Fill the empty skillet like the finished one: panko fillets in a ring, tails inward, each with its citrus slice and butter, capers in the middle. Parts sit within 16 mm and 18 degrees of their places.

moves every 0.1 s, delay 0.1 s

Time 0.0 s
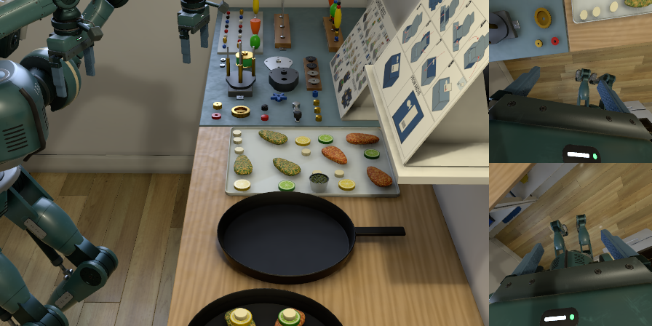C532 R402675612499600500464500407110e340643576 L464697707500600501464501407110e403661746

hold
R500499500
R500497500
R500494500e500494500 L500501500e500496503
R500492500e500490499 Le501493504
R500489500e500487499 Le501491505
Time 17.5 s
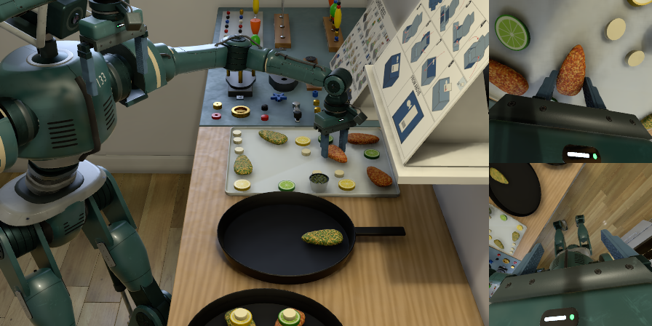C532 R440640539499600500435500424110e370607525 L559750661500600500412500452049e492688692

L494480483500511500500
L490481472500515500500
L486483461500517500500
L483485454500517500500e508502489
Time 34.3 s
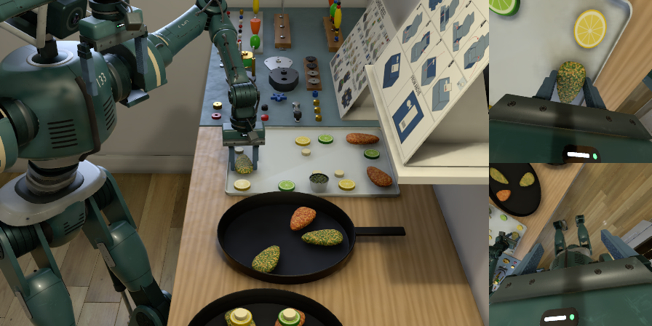C532 R440640539499600500435500424110e370607525 L497752644500600500400500494049e474664708

L500480500
L500479500
L500479500
L500480500
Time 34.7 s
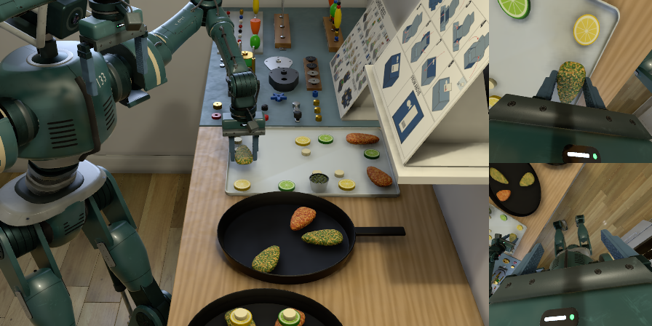C532 R440640539499600500435500424110e370607525 L497744644500600500400500494048e471661709

L500482500
L500485500
L500491500
hold
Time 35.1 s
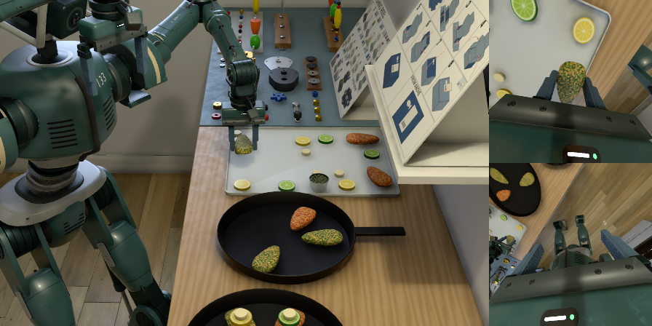C532 R440640539499600500435500424110e370607525 L497736644500600500400500494048e468659710

L500499500
hold
hold
B498501497
B495503488
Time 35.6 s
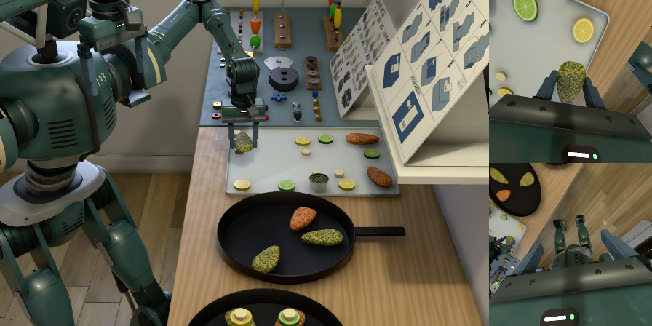C532 R440640539499600500435500424110e370607526 L497736644500600500400500494048e468659710

B491506475
B486509461
B482511449
B478514439
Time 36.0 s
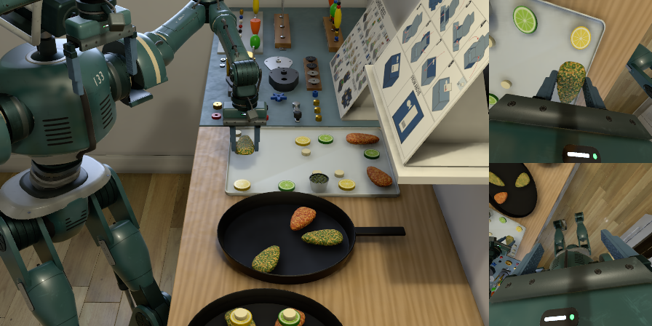C532 R431640540499600500428500431110e360607534 L498736638500600500400500505048e477659707

B476516431
L500500501 B474518425
B473519422
B473519422
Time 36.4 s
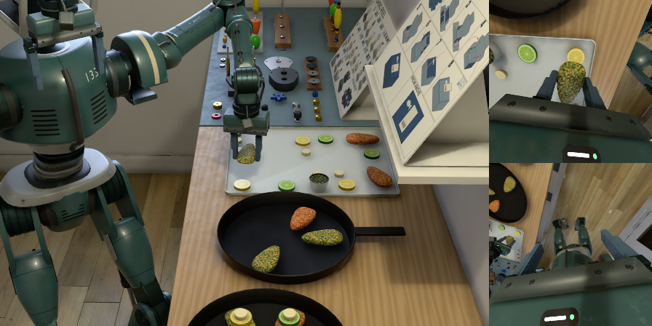C532 R415640543499600500416500445110e346607548 L499736628500600500403500523048e488659701

L500500500 B474518425
B475516430
B478514437
B481512447
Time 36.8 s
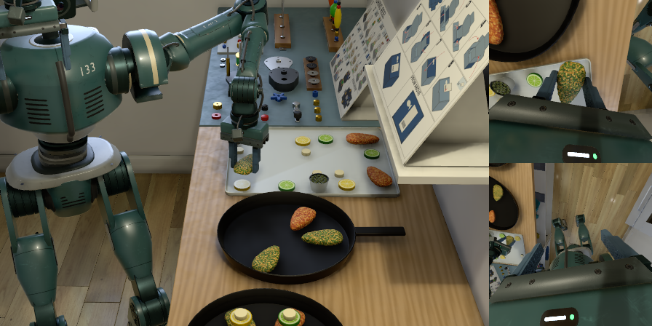C532 R395639553500600500406500467110e328607576 L497736615500600500411500545048e506659686

B485510457
B490507471
B495504484
hold
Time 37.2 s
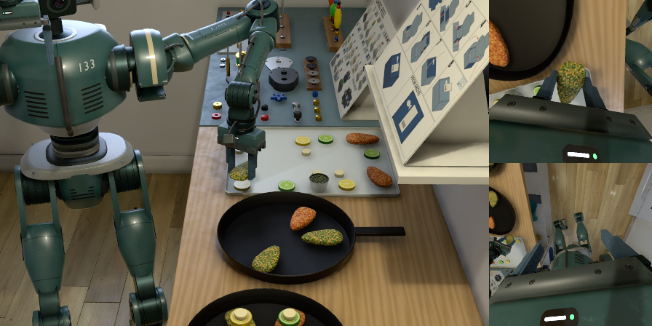C532 R389639557500600500403500476110e324607587 L496736609500600500415500553048e511659680

hold
hold
hold
hold
L502501497500505500500
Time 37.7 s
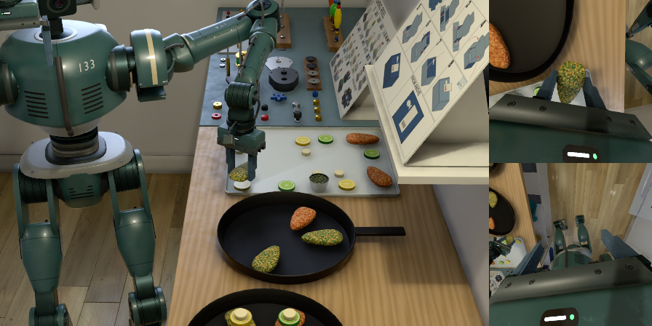C532 R389640557500600501403500476110e324607587 L496736609500600500415500553048e511659680

L504502494500510499500
L504502493500515499500
L504502493500518500500
L504502493500520500500
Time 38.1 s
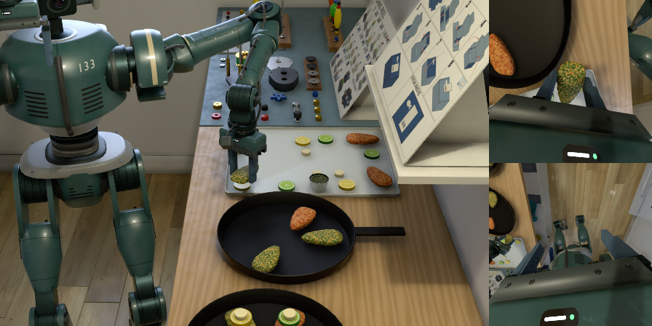C532 R389640557500600501403500476110e324607587 L497736607500600500423500564048e512661678

L504502493500520500500
L504502493500519500500
L505502493500519500500
L505502493500520500500
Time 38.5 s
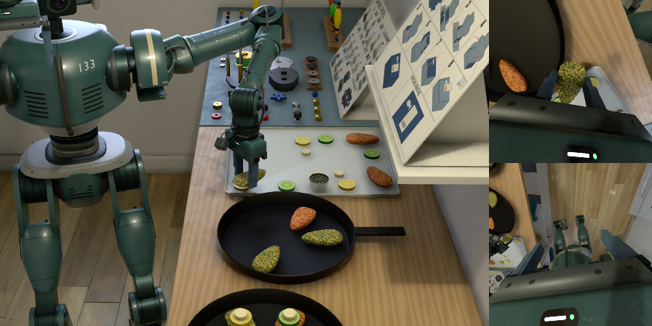C532 R389640557500600501403500476110e324607587 L499737604500600500447500585048e514663675

L504502494500520499500
L504502493500519499500
L504502493500519500500
L504502493500519500500
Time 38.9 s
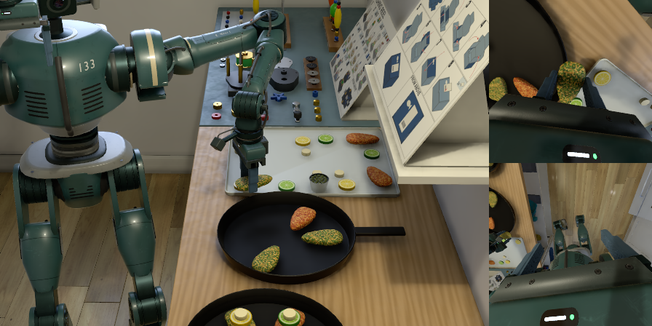C532 R389640557500600501403500476110e324607587 L501738601500600500474500596048e516666672

L504502493500520500500
L504502493500520500500
L505502493500520500500
L504502493500519500500
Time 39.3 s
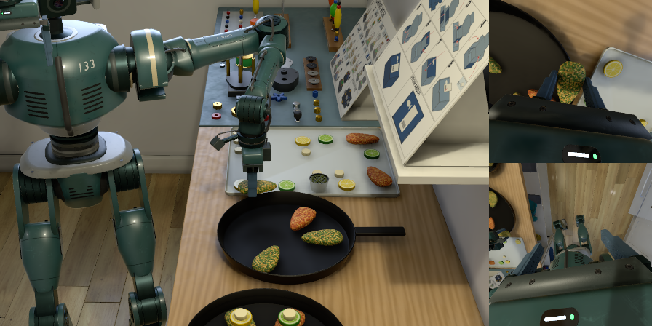C532 R389640557500600501403500476110e324607587 L503739598500600500502500600048e517668670

L504502493500519499500
L504502494500520499500
L504502494500520500500
L505502493500519500500
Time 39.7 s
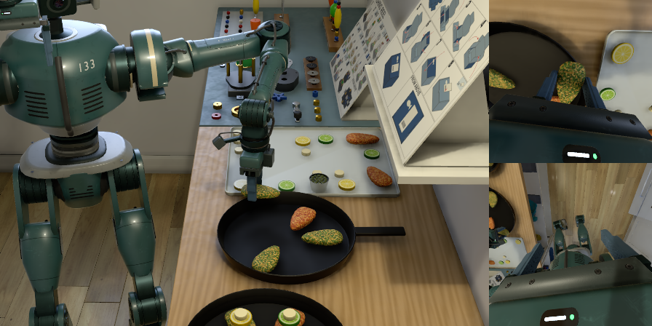C532 R389640557500600501403500476110e324607587 L504740596500600500527500596048e518670668

L505502493500519500500
L504503493500520500500
L504503494500519500500
L504504494500520500500
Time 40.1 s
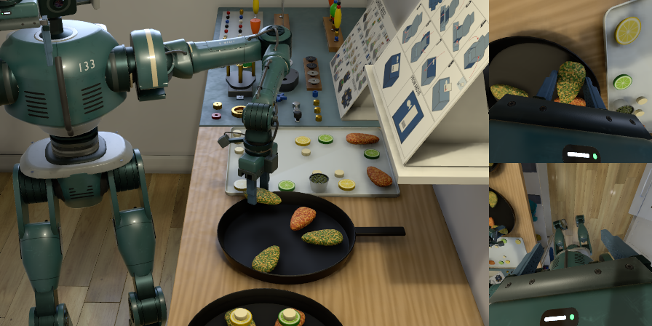C532 R389640557500600501403500476110e324607587 L506741593500600500553500585048e518672666

L504504494500520500500
L503504494500519500500
L503504494499519499500
L504505494499516499500
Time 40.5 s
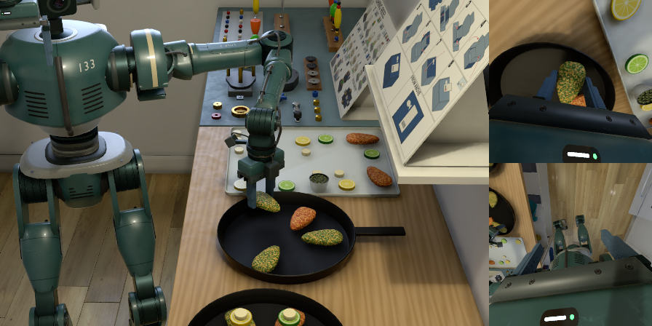C532 R389640557500600501403500476110e324607587 L508743590500600500577500563048e519675663

L503505495500513500500
L502504497
L501501499500502500500
hold
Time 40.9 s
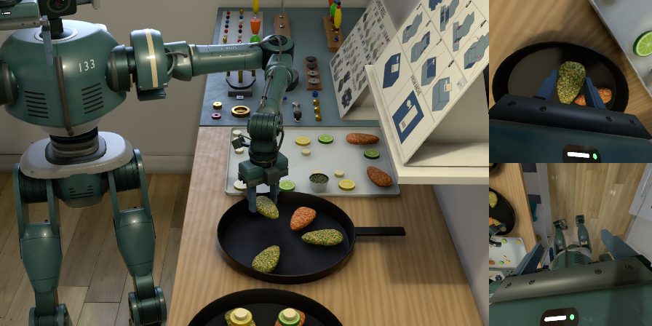C532 R389640557500600501403500476110e324607587 L509745588500600500586500551048e519677662

hold
L500506500500500500500
L500512500
L500515501
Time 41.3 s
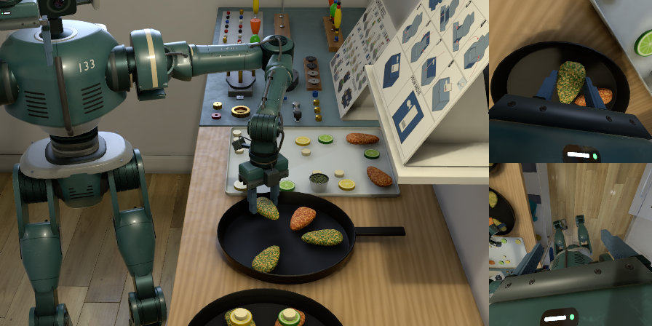C532 R389640557500600501403500476110e324607587 L509747588500600500586500551048e519677661

L500514500
L500511500
L500508500500500500513
L500504500
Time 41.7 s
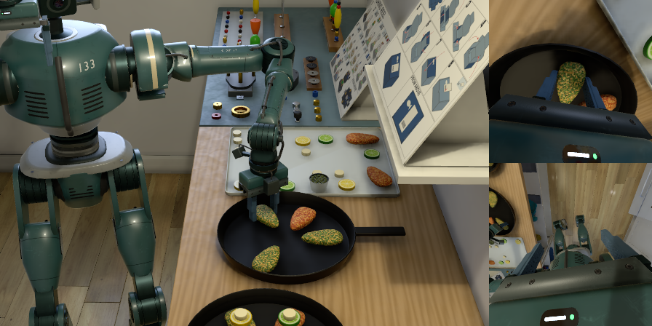C532 R389640557500600501403500476110e324607587 L509752589500600500586500551051e520679661

hold
hold
L500499500
L500495500
L500491500
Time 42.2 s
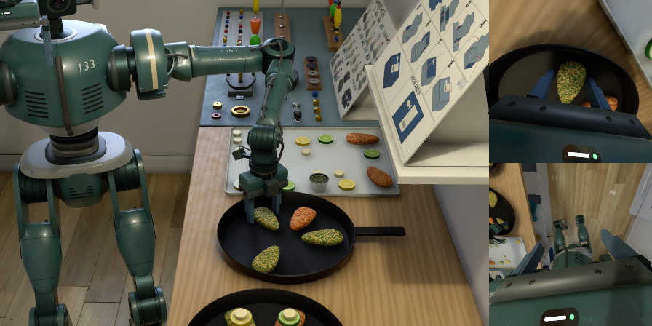C532 R389640557500600501403500476110e324607587 L509752588500600500586500551061e520679661

L501486501
L503483502
L507483504500495500500
L511486505500490500500
